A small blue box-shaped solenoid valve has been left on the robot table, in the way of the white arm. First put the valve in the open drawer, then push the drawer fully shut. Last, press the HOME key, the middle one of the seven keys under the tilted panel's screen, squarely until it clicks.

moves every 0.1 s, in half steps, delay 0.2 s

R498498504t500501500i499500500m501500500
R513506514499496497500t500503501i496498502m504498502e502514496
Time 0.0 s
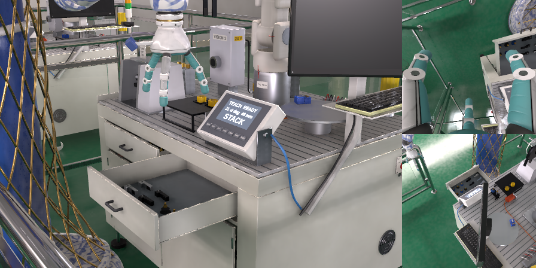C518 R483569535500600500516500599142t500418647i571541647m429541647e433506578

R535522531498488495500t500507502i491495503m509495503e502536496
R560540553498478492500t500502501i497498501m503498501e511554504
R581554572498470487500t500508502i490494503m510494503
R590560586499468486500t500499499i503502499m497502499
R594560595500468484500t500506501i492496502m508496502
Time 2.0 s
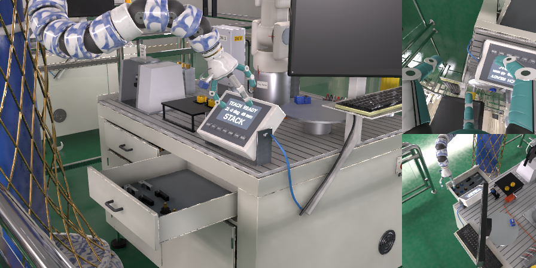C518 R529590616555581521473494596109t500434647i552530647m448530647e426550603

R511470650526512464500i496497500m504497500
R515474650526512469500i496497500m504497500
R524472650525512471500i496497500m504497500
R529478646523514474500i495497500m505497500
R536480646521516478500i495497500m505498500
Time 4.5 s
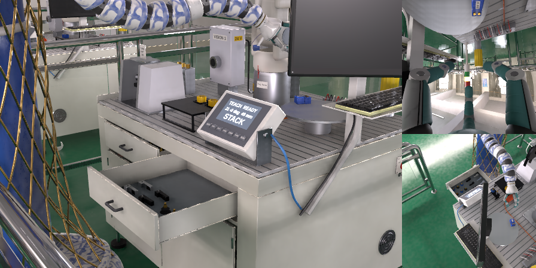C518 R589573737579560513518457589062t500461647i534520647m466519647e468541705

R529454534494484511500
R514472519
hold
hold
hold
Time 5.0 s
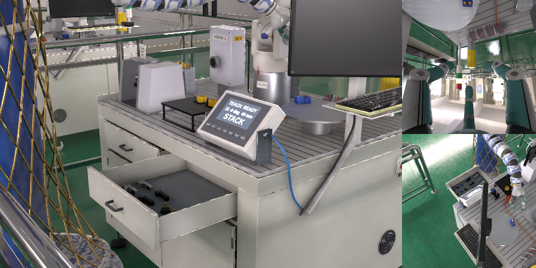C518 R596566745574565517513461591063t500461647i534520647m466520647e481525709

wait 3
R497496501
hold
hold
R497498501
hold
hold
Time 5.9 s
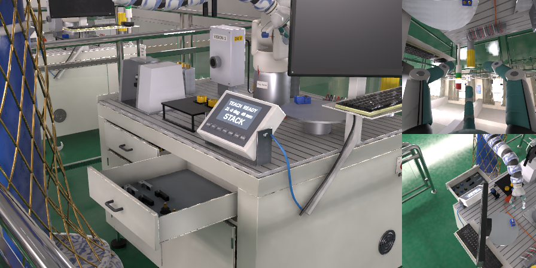C518 R596565745573566517513461591063t500461647i534520647m466520647e482524709

R497500501
R497508501e503508499
R497522501e503522499
R498536499e504538497
R498550499e504550497
R497562501e503560499
R496570503e503564499
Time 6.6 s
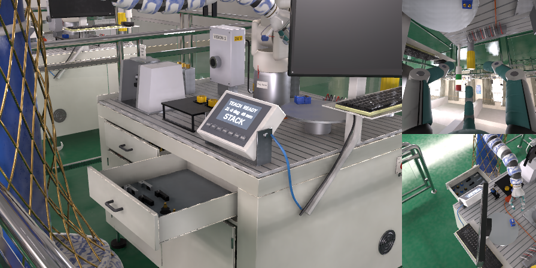C518 R596569745573566517513461591063t500461647i534520647m466520647e482527709

R496570503e502564501
R497562501e503558499
R496556503e503556499
R497554501e503556499
R497560501e503558499
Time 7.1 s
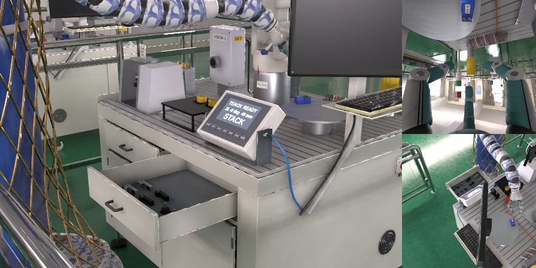C518 R596583745573566518513461591063t500461647i534520647m466520647e482539709

R497556501e503558499
R497558501e503558499
R497558501e503558499
R499558502e503558499
R500558500e503560499
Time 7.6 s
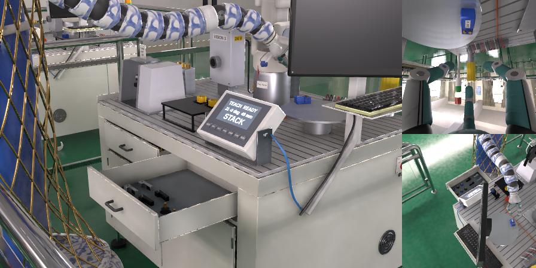C518 R596594745573566518513461591063t500461647i534520647m466520647e482550709

R498558499e503560499
R498558499e503560499
R496554503e502558501
R497542501e502552501
R499528502e502536501
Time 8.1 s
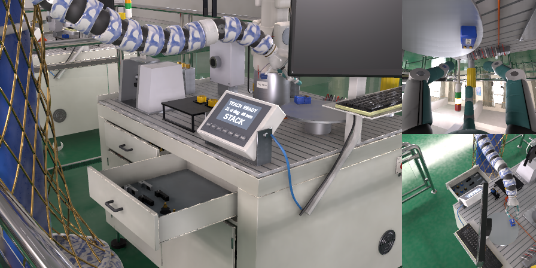C518 R596608745573566517513461591063t500461647i534520647m466520647e482565709

hold
hold
R498500499
hold
hold
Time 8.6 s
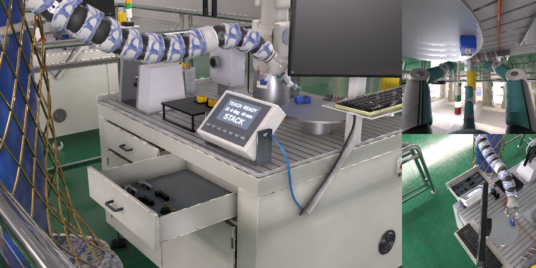C518 R596611745573566518513461591063t500461647i534520647m466520647e482570709

hold
R506516501499500502500
R515534502500500504500
R520550502499502506500
R520558502498502508500
R517542502
R511532501498500504500
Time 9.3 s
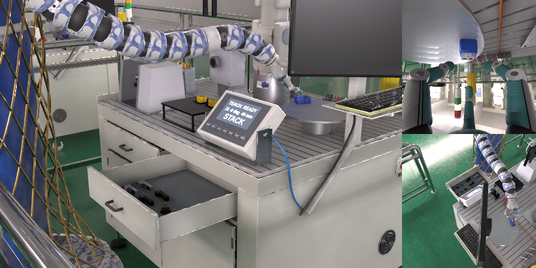C518 R598617745572567517514462591063t500461647i534520647m466520647e486566709

R508528502498500504500
R511518501
R506518501498500504500t500503500i498498500m503498500e533430523
R501514498t500504499i494497498m506497498e522450519
R495506502t500503500i497498500m503498500e509476512
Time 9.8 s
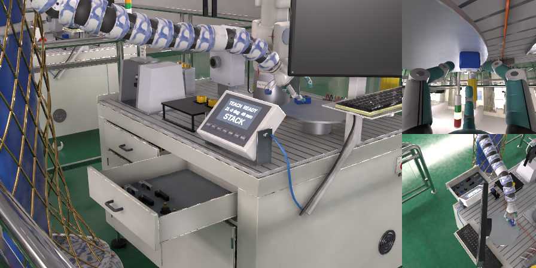C518 R601623746571569516515463592063t500461647i534520647m466520647e492558711

R492504498t500503499i495497499m504497499e501498503
Rt500510498i489493497m511493497e497508501
R494502499t500504500i497498500m503498500
R494502499t500502501i502501501m502499501
R494502499t500498501i501501501m498501501
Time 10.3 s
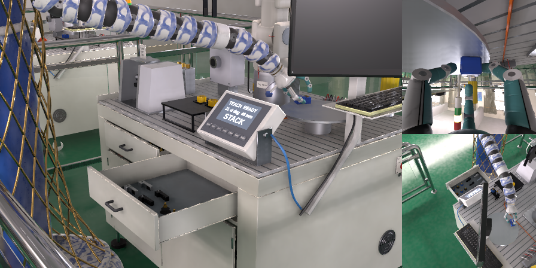C518 R601626745570570515516464592047t500467645i526515646m473515645e492557712

R494502499t500508498i489494496m511494496
Rt500517494i477487490m521488490
R496500500t500498501i501501502m501499502
Rt500503500i499496500m498501502
R496500500t500512496i489488494m506497498
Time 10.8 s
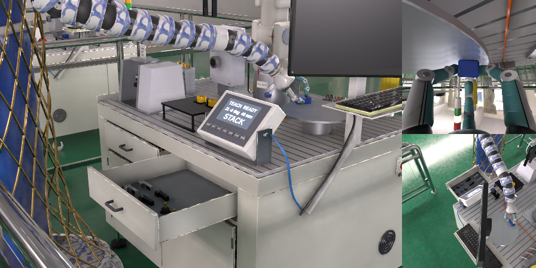C518 R600627745570570516516464592031t500473645i520514644m484509642e491560712

Rt500521491i476483485m520489487
Rt500520491i476483485
Rt500522490i475481484m515491491
Rt500517494i481484489m507496498
Rt500516494i483484490m505497499
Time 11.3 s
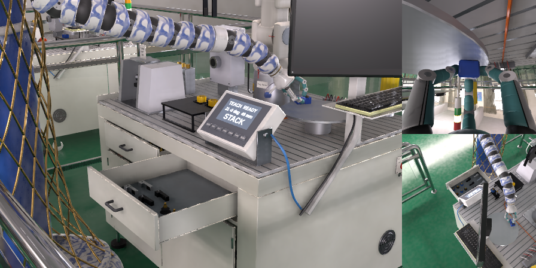C518 R600626745570570515516464592026t500474645i520514645m489506640e490561712

Ri482483489m507496498
Ri483483489m506497498
R498500499t500517493i482482488m507496497
Rt500519492i479480486m509495496
Rt500521490i477479483m511494494
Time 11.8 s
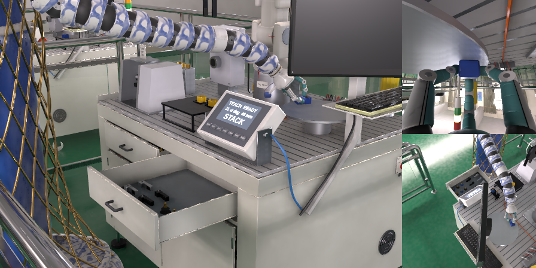C518 R600626745570570515515464592026t500474646i520514646m489506641e490561712

Rt500522490i475478483m512493494
Ri476478482
hold
R497494501e506480501
R497480501e506468501
R498462499t500521491i478478484m508495496e506450501
R498444499t500516493i484480488m502499499e504440500
R498428499m502500500e503438499
R497426501t500518492i482479487m503499499e500438500
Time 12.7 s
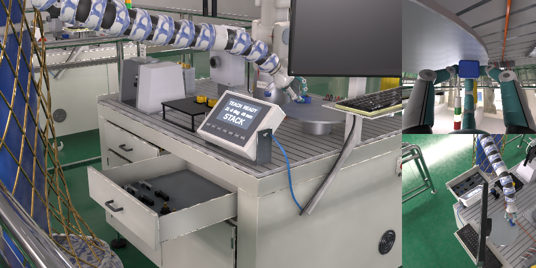C518 R600623745570570515516464592026t500474646i520514646m490506642e490556711

R497428501t500519492i481479486m505498498e502438501
R497434501t500520491i480478485m506497497e504436500
R499436502t500522490i477476483m508496496e504432500
R499438502t500524489i476476481m509496495e504434500
R498440499e504436500
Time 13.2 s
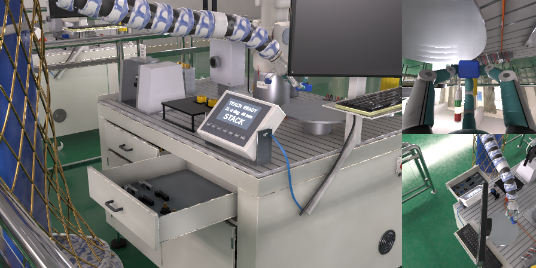C518 R600611745570570515516464592026t500474646i520513646m490506642e490547711

R498440499m508496496e504436500
R497442501t500523489i477476482e504434500
R497450501i477475482m507497497e509428505
R497466501e509442505
Re507462504
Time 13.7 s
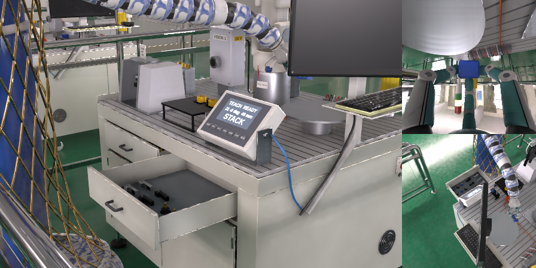C518 R600600745570570515516464592025t500474646i520513646m490506642e490536711

hold
hold
Rt501523489m506498497
R497496501
Rt501523489i478474481m505498498
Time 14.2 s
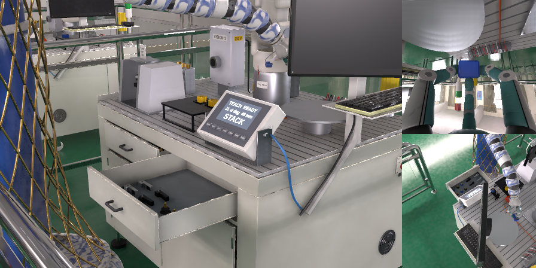C518 R600596745570570515516464592026t500474646i520513646m490506642e490529712

hold
R493494496500502500500
R485490490
R476488485500504500500t501523489m504498498
R472488480500504500500
R472484480500506500500t501523489m503499499e469540481
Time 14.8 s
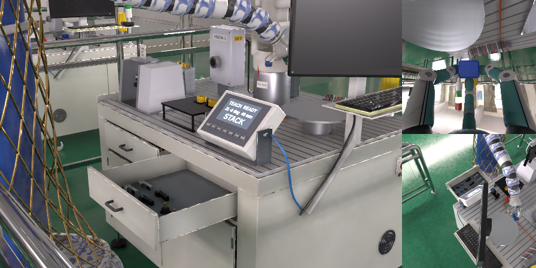C518 R600595745570570515516464592026t500474646i521513646m490506642e489531711

R471486477e472538480
R465482472498506499500e464538482
R454474463499508497500e451542485
R439476453498510499500e440548490
R431470446498512499500
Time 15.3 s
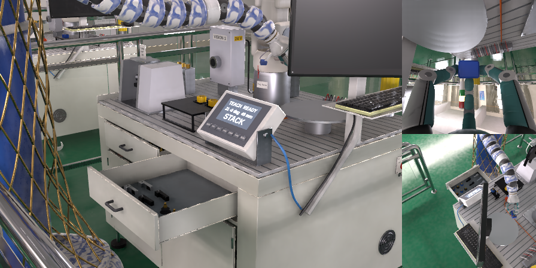C518 R594593740570570513519464592026t500474646i521513646m490506642e482541708

R422468439496514498500
R414464432496516498500
R403468424496518500500t501523489m502499500
R399466419496520498500e398518533
R392474415494522499500e391516536
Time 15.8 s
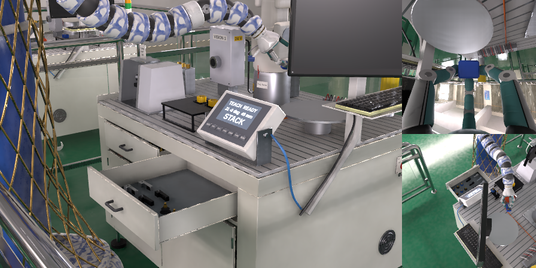C518 R581588730571570506526466590026t500474646i521513646m490506642e468552707

R384472409494524499500e388514541
R372474400494526499500e388526530
R375480404494524499500e398532515
R377490409492524498500e402538508
R377496412492524498500e402538503
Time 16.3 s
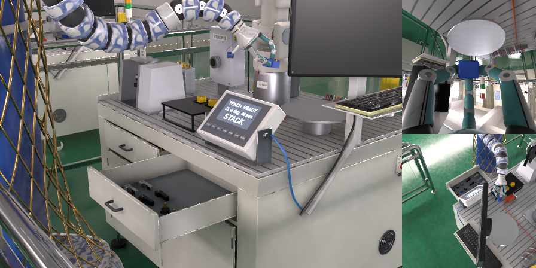C518 R558582711572569494539468586026t500474646i521513646m490506643e443558712

R376502414492526498500
R378506415491526495500e401540498
R377522416490526497500e395542499
R378528419489526496500t501523489i477475481m501499500e393544496
R380544423489526496500e390550488
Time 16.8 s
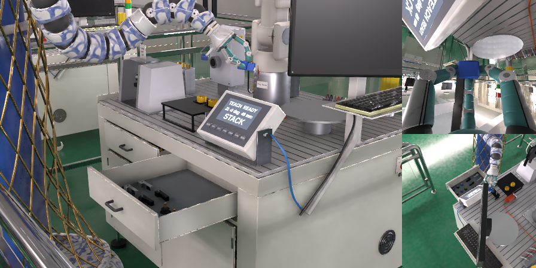C518 R536581693571568481551470581026t500474646i521513646m490506643e427564712

R385550423489526496500e391552479
R388564425490526497500e394554473
R393570425493526496500e396552470
R400578424495526497500e401548468
R406586426495526497500e408546468
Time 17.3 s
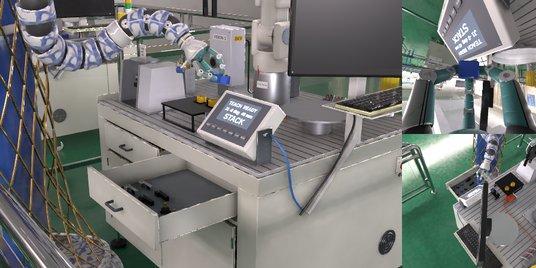C518 R513590676568564465563473573026t500474646i520513646m490506643e405574709

R417598427498524499500e419542469
R426606427501524498500e431538471
R441614429505522498500e448536474
R451624432509520500500
R468628439511518501500e482544463
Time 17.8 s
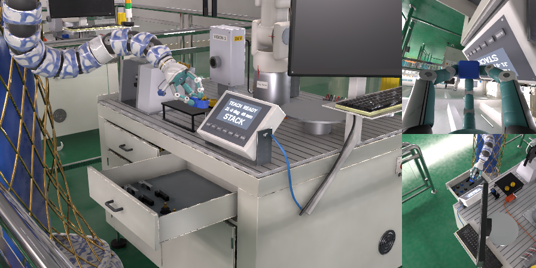C518 R495608661562562452574473562026t500474646i520513646m490506643e388583703

R476634444512516502500e495546459
R489636446514516503500
R498640453514514503500
R508644461514514503500
R517644468514512503500
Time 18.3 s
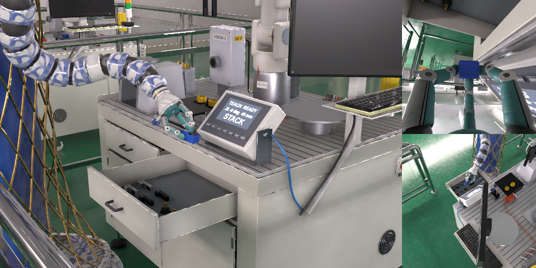C518 R488634647556566449581469550026t500474646i520513646m490506643e384591696

R524642477514512503500
R530642482514512503500
R536630488512510502500
R538616493510508503500
R534604496508506502500
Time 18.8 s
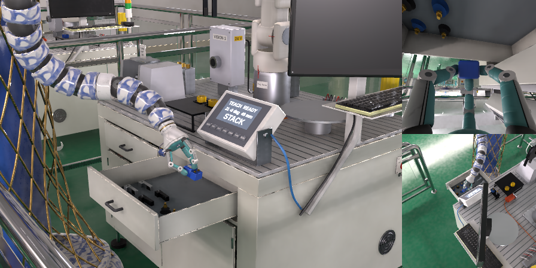C518 R493666640549571450586466538026t500474646i520513646m490506643e395602687

R534588500508506502500t501523489m501500500
R530574503
R526562503505504503500
R520544502
hold
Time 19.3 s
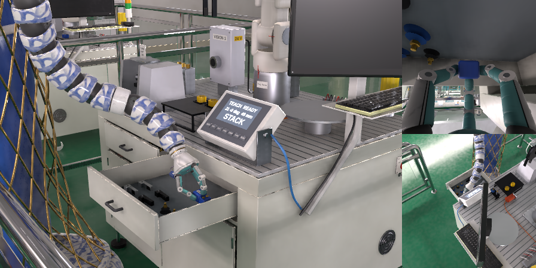C518 R499684640546574451588466532026t500474646i520513646m490506643e405605682

R503510504
hold
hold
hold
hold
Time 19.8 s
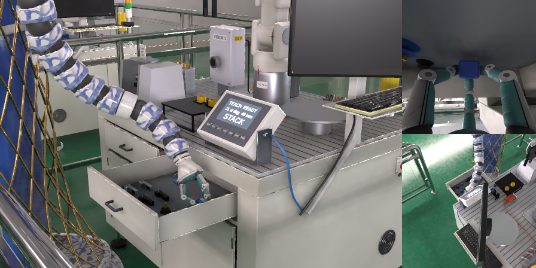C518 R501690640545575452589466531026t500474646i520513646m490506643e411606679

hold
R503496504
R502496505
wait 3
R499498502
R499502502
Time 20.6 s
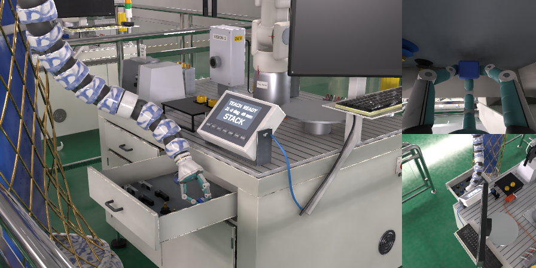C518 R502690640545575452589466531026t500474646i520513646m490506643e411606679

R499506502
R499510502
R499512502
R499512502
R499514502
R499514502
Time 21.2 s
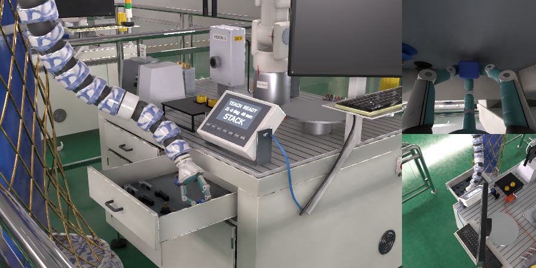C518 R502692640545575452589466531026t500474646i520513646m490506643e412606679

R497514501
R499498502
Rt501523489m500500501
hold
hold
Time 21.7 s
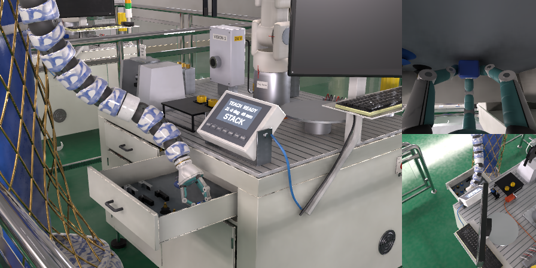C518 R502693640545575452589466531026t500474646i520513646m489507643e413607678

R497498501
hold
Rt501521490i476479482
Rt501510496i489490494
Rt500499500i501500500
Rt500497500i503500500m498501500
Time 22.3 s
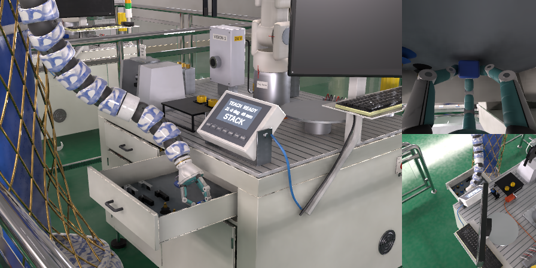C518 R502693640545575452589466531027t500474646i520514645m489507643e412607678

Rt500496500i504501500m496502500
Rt500489500i509504500m482510502
Rt500489500i510504500m483510503
Rt500495501i507503501m486508503
Rm492504501
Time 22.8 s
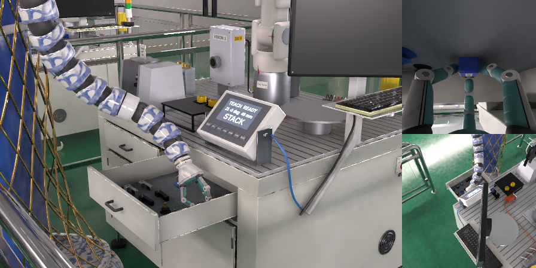C518 R502693640545575452589466531039t500468646i525516646m483510643e412607678

Rt500502500m496502501
R499496502
R499494502
hold
R499494502
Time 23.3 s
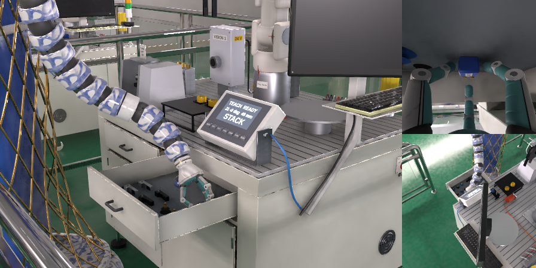C518 R502693640545575452589466531058t500463647i532519647m469518646e412607678

R499492502
R496478500496498500500
R489458499489496503500
R480440496478490506500
R473428487467486509500
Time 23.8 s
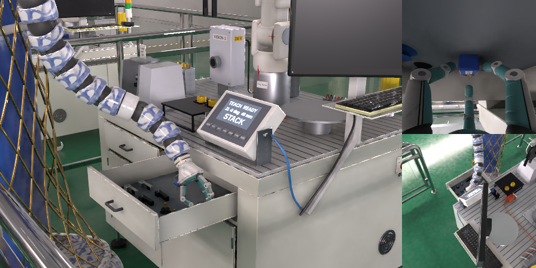C518 R501691640545575452589467532058t500463646i532519647m468518647e411606679

R467432482459482512500
R466442479457480513500
R470448476455480512500i500499500
R471454475454480513500
R471458475452480512500
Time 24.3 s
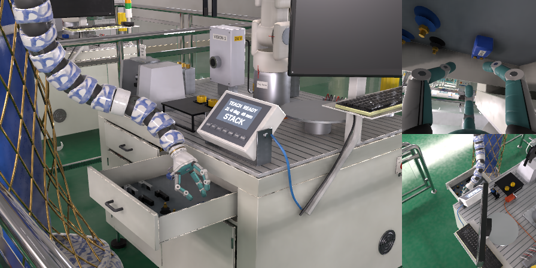C518 R497680638546567442587479545058t500463646i532519647m468518647e403606682

R471460477452478512500t500502500i498499500m501499500
R471464475452480512500t500503500i495498499m504498499
R470466472452480512500t500501500i498499500m501499500
R467468473454480513500t500503500i496498499m504498500
R468468471454478513500t500501500i499500500m500500501
